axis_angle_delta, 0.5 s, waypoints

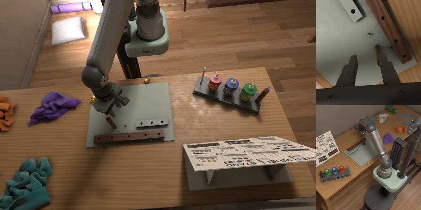R -118 -516 181, 0 0 -100, -46 -89 0, 36. Base. Camera 78 -856 833, -3 47 -88, 100 -6 -6

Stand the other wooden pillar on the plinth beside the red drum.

position: -5.1 -0.5 -4.4
base: 0.0 0.0 0.0
